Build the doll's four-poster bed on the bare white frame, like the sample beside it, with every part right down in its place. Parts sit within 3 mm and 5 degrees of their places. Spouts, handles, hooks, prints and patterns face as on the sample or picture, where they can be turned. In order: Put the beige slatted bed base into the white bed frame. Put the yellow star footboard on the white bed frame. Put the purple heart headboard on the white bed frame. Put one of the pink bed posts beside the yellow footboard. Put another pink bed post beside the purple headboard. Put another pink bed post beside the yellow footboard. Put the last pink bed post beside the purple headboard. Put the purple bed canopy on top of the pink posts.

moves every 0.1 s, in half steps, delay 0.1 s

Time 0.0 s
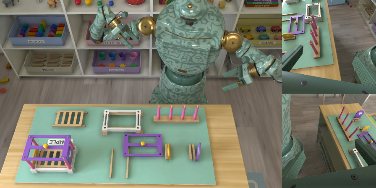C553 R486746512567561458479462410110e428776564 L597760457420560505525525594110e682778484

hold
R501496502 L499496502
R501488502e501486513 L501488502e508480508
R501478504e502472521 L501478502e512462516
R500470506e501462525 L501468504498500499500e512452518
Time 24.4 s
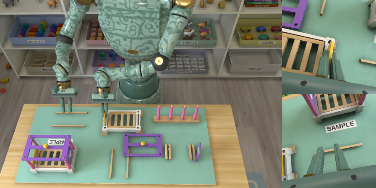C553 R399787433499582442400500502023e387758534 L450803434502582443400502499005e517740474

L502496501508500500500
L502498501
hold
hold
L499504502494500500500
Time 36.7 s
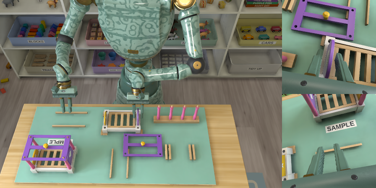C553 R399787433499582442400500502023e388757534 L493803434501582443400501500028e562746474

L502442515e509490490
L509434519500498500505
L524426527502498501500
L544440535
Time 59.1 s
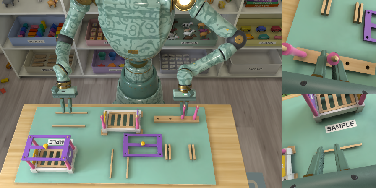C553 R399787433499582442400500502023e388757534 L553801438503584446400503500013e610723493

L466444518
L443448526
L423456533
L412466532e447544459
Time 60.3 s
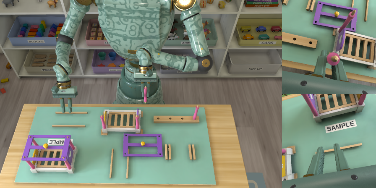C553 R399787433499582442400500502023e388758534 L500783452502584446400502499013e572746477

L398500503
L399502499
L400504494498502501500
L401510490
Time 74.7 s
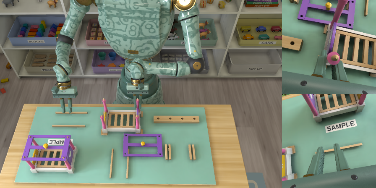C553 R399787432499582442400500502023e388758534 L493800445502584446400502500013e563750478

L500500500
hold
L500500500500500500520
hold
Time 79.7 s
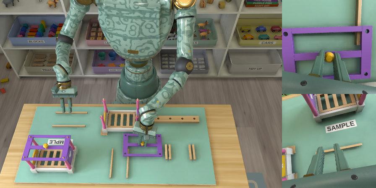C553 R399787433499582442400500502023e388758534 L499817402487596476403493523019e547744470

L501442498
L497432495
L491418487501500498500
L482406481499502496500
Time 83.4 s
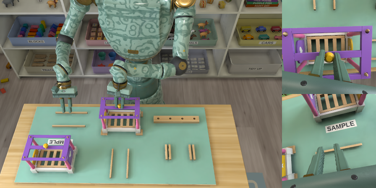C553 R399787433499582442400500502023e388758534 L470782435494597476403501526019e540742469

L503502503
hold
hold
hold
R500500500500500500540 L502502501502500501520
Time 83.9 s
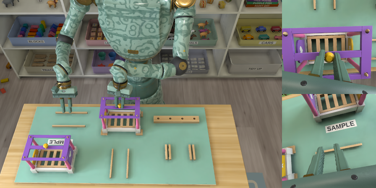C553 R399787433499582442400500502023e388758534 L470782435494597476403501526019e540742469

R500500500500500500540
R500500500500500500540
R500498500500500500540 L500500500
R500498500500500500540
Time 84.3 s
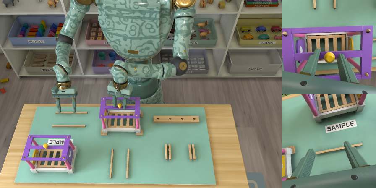C553 R399787433499582442400500502095e388758534 L470782435494597477403500526039e540742469

R501500502500500500515
R501500502
hold
L500490500
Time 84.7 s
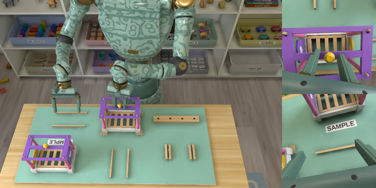C553 R399787433499582442400500502110e388758534 L470782435494597477403501526039e540742469

L502472501e495494496
R500498500 L502454509
L504442524
L506438539501500498540
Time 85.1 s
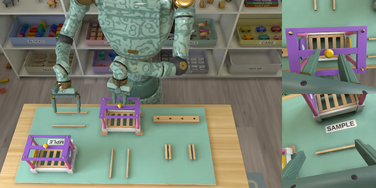C553 R399787433499582442400500502110e388757534 L471775437494597477403500526039e540741468

L509438552501500498540
L508446554500500500540e515446461
L506460545500502500531e514442462
L507478527e506462479
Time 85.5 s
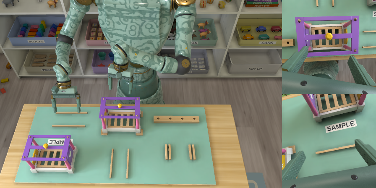C553 R399787433499582442400500502110e387758534 L472762447494597476403500526103e542733462

L503490511502500499500e500484492
hold
hold
hold
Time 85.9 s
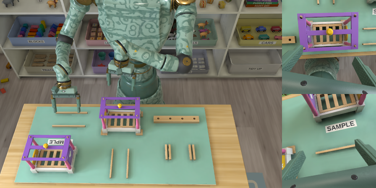C553 R399787433499582442400500502110e387757534 L472760449494597477404501526110e543728459

hold
hold
hold
hold
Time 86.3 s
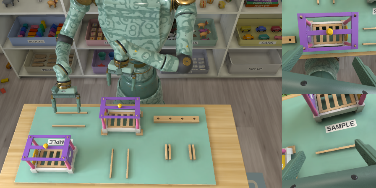C553 R399787433499582442400500502110e387757534 L472760449494597477404501526110e543728459

hold
hold
hold
hold
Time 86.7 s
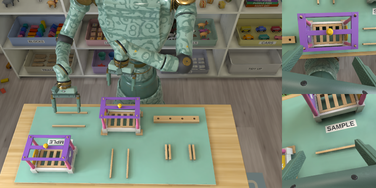C553 R399787433499582442400500502110e387757534 L472760449494597477404501526110e543728459

done
